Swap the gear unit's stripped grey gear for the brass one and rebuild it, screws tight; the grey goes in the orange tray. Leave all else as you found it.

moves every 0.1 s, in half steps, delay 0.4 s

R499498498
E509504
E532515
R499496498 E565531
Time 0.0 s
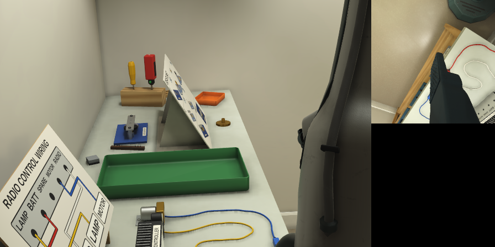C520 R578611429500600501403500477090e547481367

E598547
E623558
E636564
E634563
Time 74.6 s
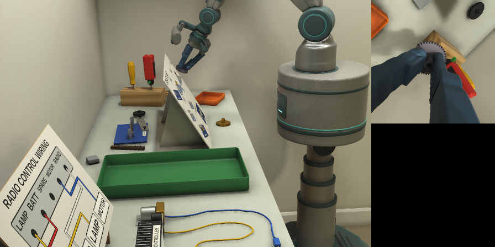C520 R489621763450584519415455472012e570486733

R562570532478496470500
R549566525483496477500
R530552512491498487500
R514534502497498495500
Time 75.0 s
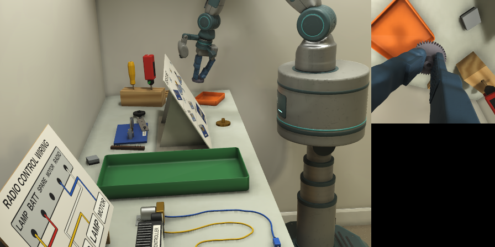C520 R505637773476596511406480473012e565493743

R504516499
R502506499
hold
hold
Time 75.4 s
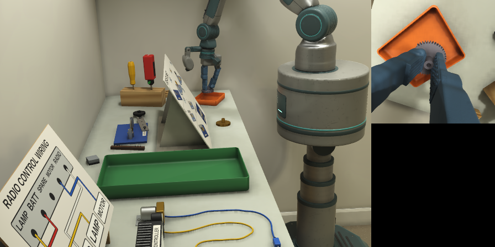C520 R516652779493600498404493472012e559503755

R501496498
hold
R501496496
R501496496
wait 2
R501510498
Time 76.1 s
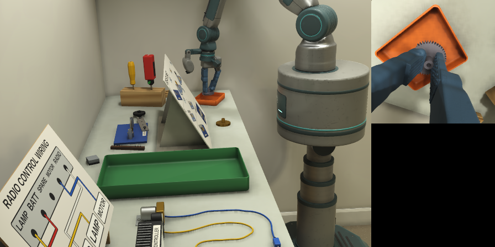C520 R516654779493600498404493472012e557505756

R501522498
R501530498
R502530499
R502524499
R502516499
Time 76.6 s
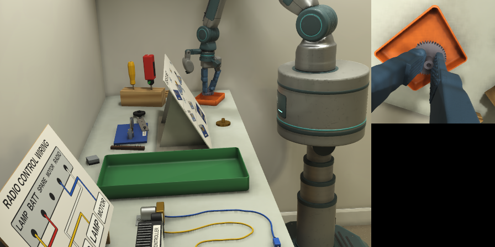C520 R516655779493600498404493472012e557506756

hold
R503500497500500500513
hold
R501500498
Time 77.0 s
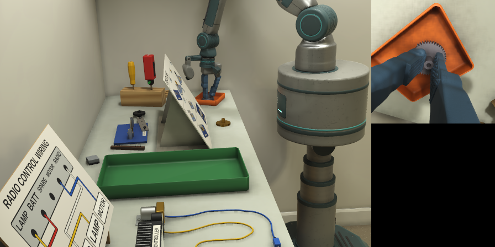C520 R516662779494600498404493472012e554511758

R501498498
hold
hold
R499484498
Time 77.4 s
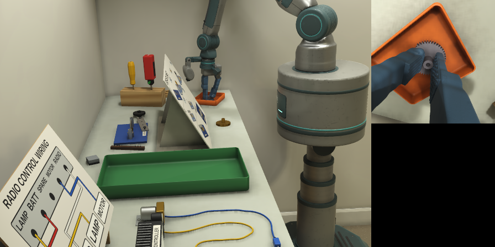C520 R516663779493600498404493472022e553511759

R497466495
R497448489505496504500
R498440479510490509500
R496440457519478520500
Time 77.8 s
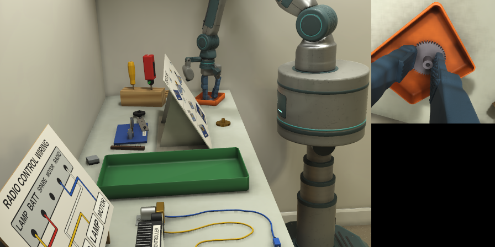C520 R516663779494600498404493472026e553511759

R496444442529470528500
R497456441528470528500
R494466445522472525500
R494472445517472524500
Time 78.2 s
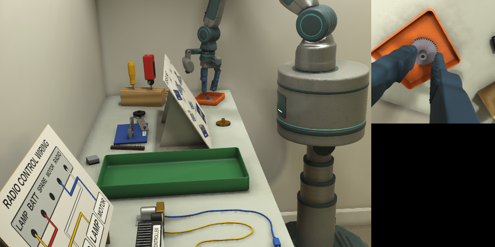C520 R514652776488599503406490466026e557504753

R500472428514466520500
R507472407515458514500
R513478395512454501500
R522490394508454485500
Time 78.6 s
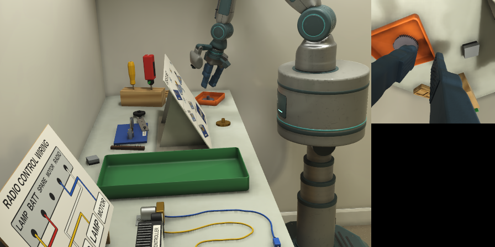C520 R513643763466593516420481443026e563493741

R529500396502454470500
R534508396497454460500
R538512400496452455500
R537516402498448454500
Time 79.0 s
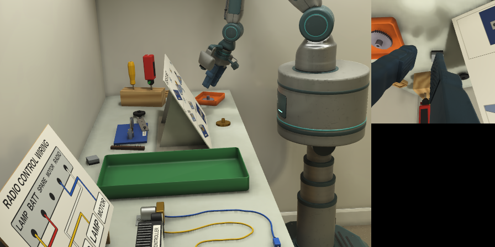C520 R515638743457589513442484420026e565489731

R534524400498444460500
R530534404496436468500
R522542424493438481500
R516548444490444492500
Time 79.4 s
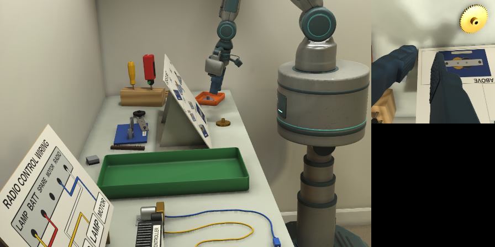C520 R522640722481598502472496404026e566487720

R509544469490462497500
R504534489494484499500
R503518497
hold
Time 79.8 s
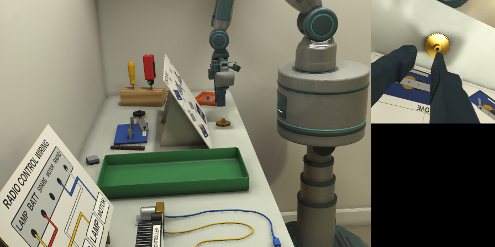C520 R528649703501600497516497401026e558492709

R500498500
R502498501498500499500
hold
hold
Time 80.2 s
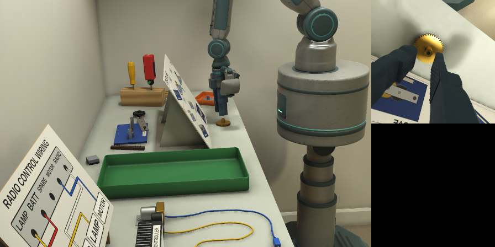C520 R529655701502600494528494404026e551498707

hold
hold
R501500502
hold
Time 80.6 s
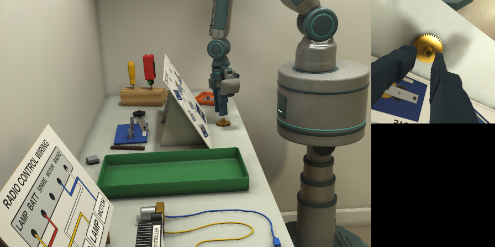C520 R529655701502600493528493404026e550499707

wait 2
R506510500501500502500
R511522499503500503500
R509530498504500501500
R504530501506500500500
R503524505506500500500
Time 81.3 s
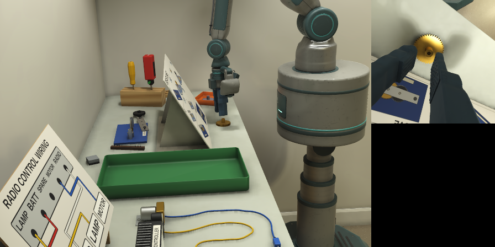C520 R528656701502600493528493404026e550499708

R502514507506500502474
R501506504
R500500500498500501500
hold
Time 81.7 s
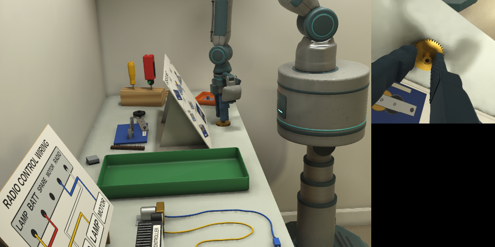C520 R530662701502600497528496404026e546504705

hold
hold
hold
hold
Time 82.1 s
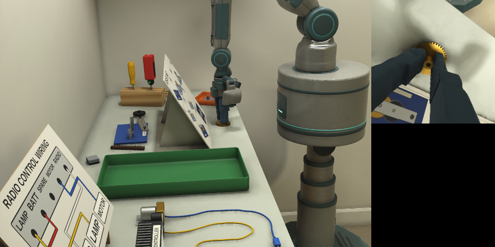C520 R529664701501600498528498404013e544505705

R502488501
R500474500501502502500
R490458497502508509500
R481450495501512517500
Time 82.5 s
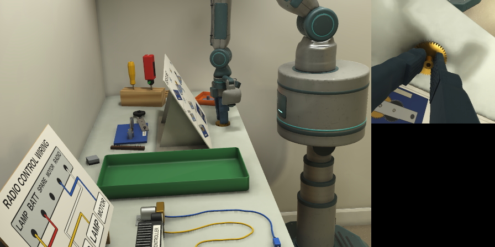C520 R529664701501600498528498404013e544505705

R480452497500512516500
R482456498499510514500
R482460498499508514500
R483460495497510514500
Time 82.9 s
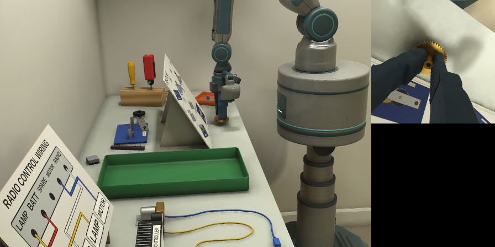C520 R527658701496600498524499403013e548501705

R477452494495512517500
R467430493492516525500
R457408488488520531500
R453400488485522533500
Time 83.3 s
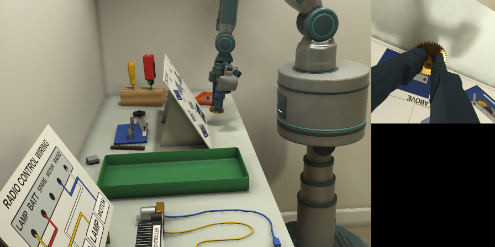C520 R523648700485599498517501401013e557493705

R451400488484524533500
R448402488484524532500
R445404488482524531500
R438408488480524529500
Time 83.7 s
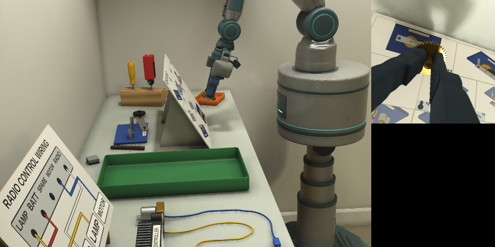C520 R515632698466594495504496400013e570484706

R434410489479526527500
R428416488476526524500
R423422489473526519500
R415430491471528514500
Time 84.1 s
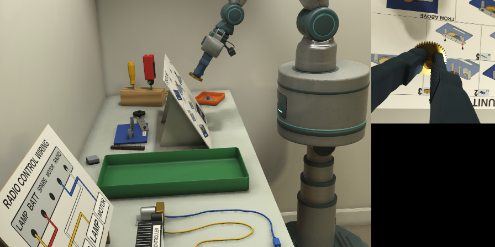C520 R504614695446584492490484402013e586477708

R411442490469530510500
R406460489467532503500
R403480493465534495500
R406510494466536484500
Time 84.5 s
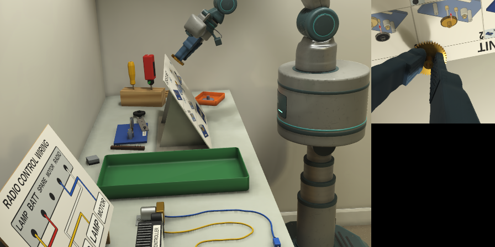C520 R488596693431572490475464410013e592475708

R418536493471534476500
R438552496480530473500
R457558499485526473500
R466568501490524470500
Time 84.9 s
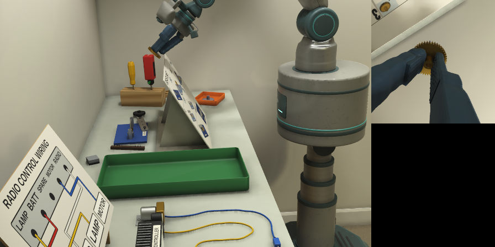C520 R465588690429570490452442434013e583478707

R468582503490526465500
R469594502493528460500
R471600502494528459500
R476598503495526463500
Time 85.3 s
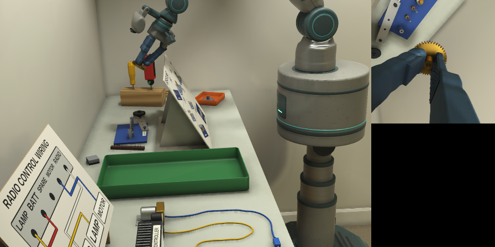C520 R452598689442581492430445454013e565487705

R479596503497526464500
R479592504501524467500
R481586503502520474500
R490568503500514484500
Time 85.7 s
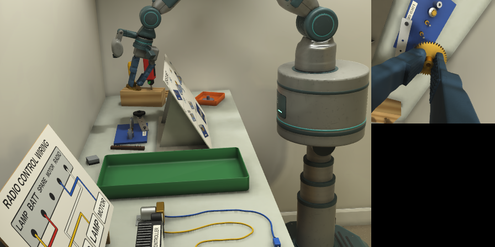C520 R444622689471596497407471476013e545505703

R498546502501506494500
R500524502
R502508500500500500500
hold
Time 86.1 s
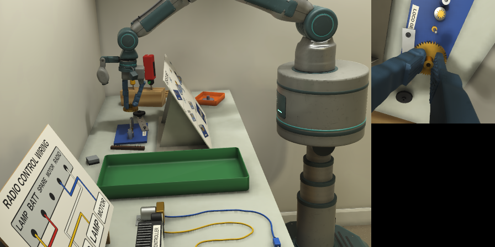C520 R440642690494600500400494492013e529530701

hold
hold
hold
hold
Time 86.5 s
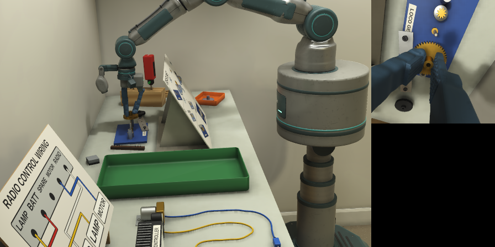C520 R439648690496600500400496494013e526537701

R502500500498500498500
R500506500
R500508502
R502504500498500500500
R504502500
R504502500
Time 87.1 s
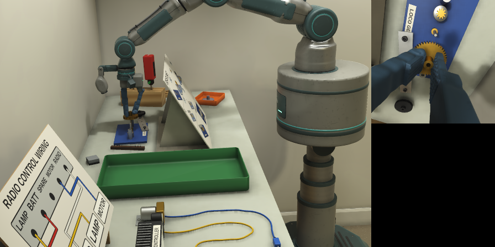C520 R439648690497600500400497494013e525538701

R502504502
R502506500
R502506502
R502506502
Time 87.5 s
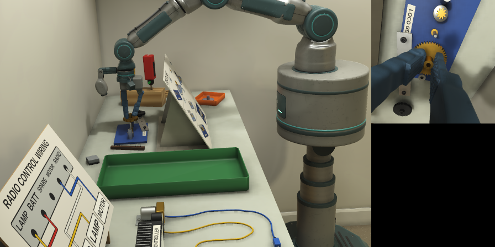C520 R439650690497600499400497494013e525540701

R502506502
R502508500
R502508500
R502508500
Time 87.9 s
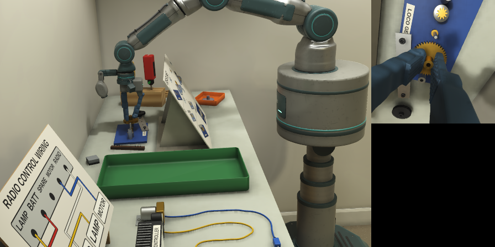C520 R439652690497600499400497494013e524541701

R502508502
R502508502
R502508502
R502506502
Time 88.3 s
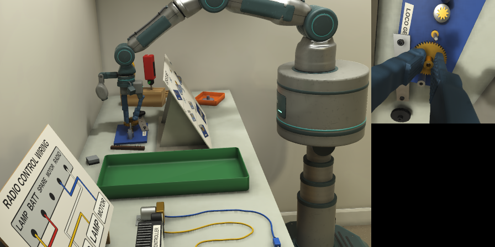C520 R439655690497600499400497494013e524543701

R502504500
hold
R502498502
R502498502
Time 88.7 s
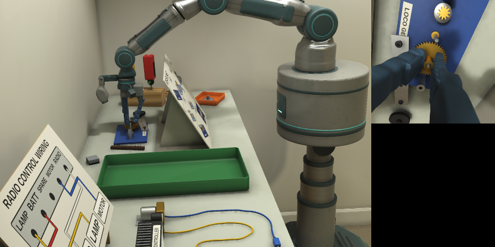C520 R439658690497600499400497494013e523544701

hold
hold
R502500502500500500512
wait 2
R502498500
hold
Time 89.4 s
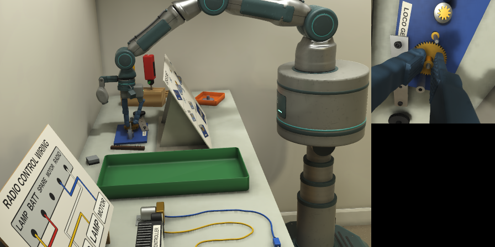C520 R439658690497600499400497494013e523545701

hold
R502496500
R500482500
R500464502500500500539
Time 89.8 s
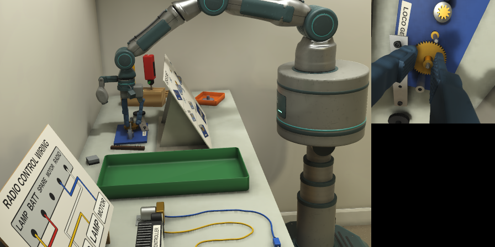C520 R439658690497600499400497494025e523545701

R502448506
R505442514500498500500
R514450537500492500500
R520464563500486502500
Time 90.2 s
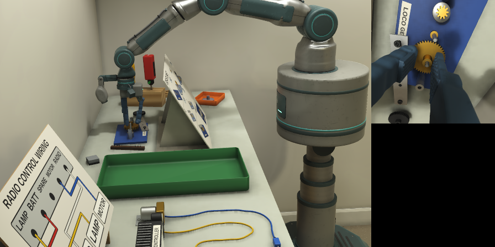C520 R438656690497600499400497494025e523545701

R517478584500482502500
R511492594500480500500
R501506597500478500500
R491516598500478500500
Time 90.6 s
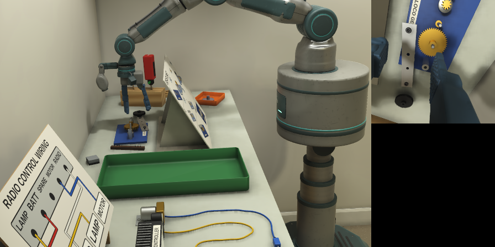C520 R440646695497600499401497490064e525537704

R485522595501480502500
R483528587501480502500
R486532569501484503500
R491536548502490501500
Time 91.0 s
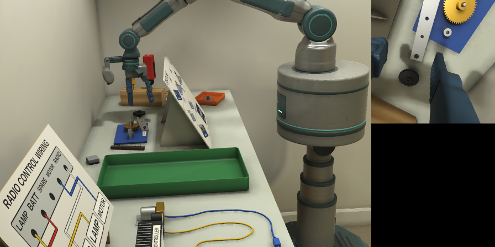C520 R441645713496600498403496476064e527532714

R497532523502494501500
R501524507
R503512499
hold
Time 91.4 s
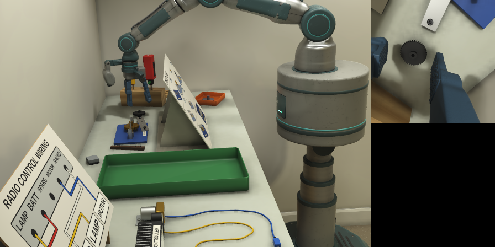C520 R437651732495600498408495462064e524541724

hold
hold
hold
hold
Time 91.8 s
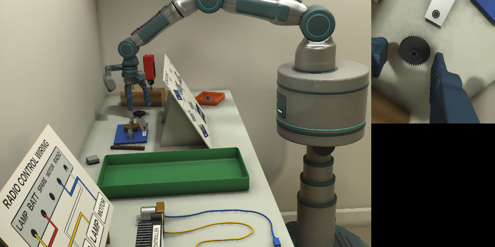C520 R437657735495600498409495460064e523546726

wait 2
R504508500
R508520501498500499500
R508528501
R504526502
R504520500
R506512501
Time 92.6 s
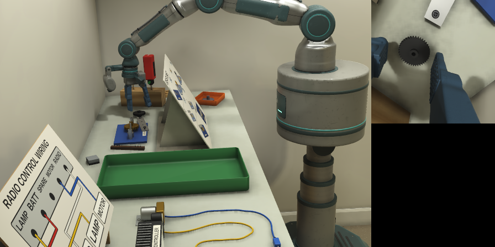C520 R437658735495600499409495460064e523546726

hold
R503498499
hold
R503496499499500502460
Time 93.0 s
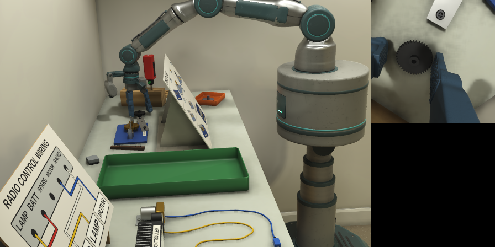C520 R437664735496600498409495460064e522550727

R503496499499500502460
R504496500500500500460
R503498497500500500460
R503498499500500500490
R503498499500500500490
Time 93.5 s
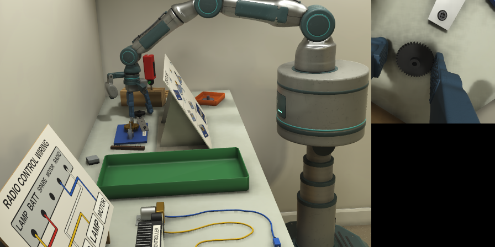C520 R438665736495600497409495460064e522550727

R503498499500500500490
hold
hold
hold
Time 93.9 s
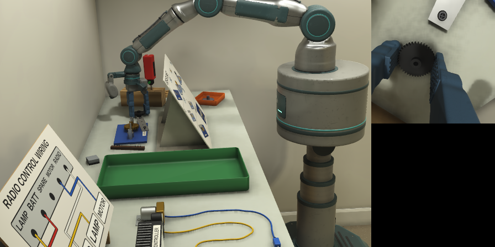C520 R438665736495600497409494460048e522550727

hold
R503486497
R503474497500502500500
R500460489502506501500
R500456478503510499500
R501450461501512498500
R504450446501514498500
R505454425500514500500
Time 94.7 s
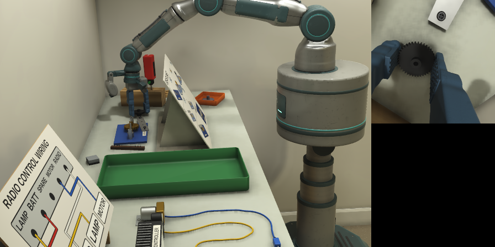C520 R438663735495600497408494461048e522548727

R506464410500512500500
R508472402500512500500
R506476402500512500500
R506478401500512500500
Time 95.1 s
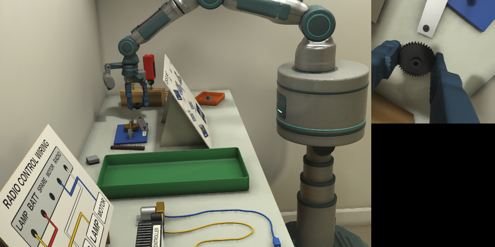C520 R438653728496600498405495469048e524541722

R501480402498512500500
R494484405498514500500
R488492415500514500500
R483504433500514500500
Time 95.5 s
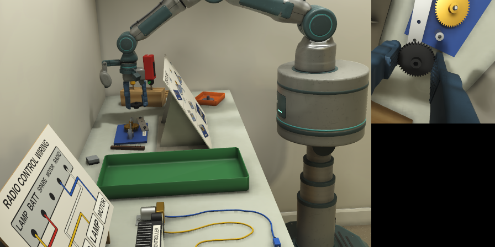C520 R439647707495600499403495478048e526535711

R487516454500512500500
R492522477
R498520494
R502512502
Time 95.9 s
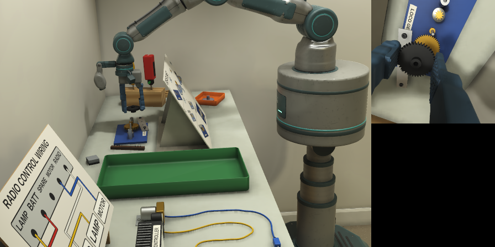C520 R437644687496600500401496488048e526537700

hold
hold
hold
R504498500
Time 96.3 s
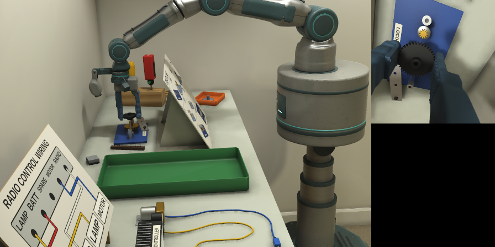C520 R435648680496600500400496494048e524545696

R504500502
R504504502498500502500
R504506502
R502504502
R502504502500500502500
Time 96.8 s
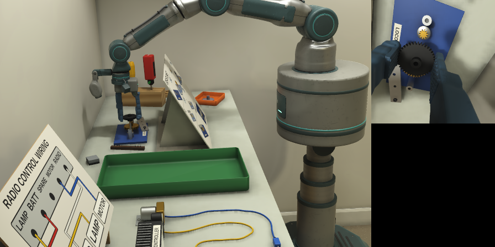C520 R435649680496600500400496494048e524545696

R502504502
R504504500
R504506500
R504508500
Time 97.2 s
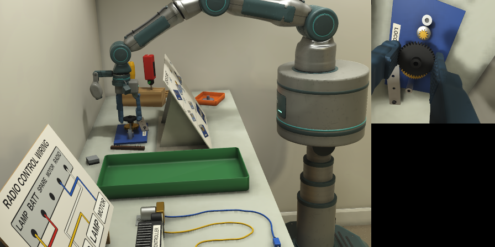C520 R435651680495600499400495494048e524545696

R502508500
R502508500
R504510500
R502508500
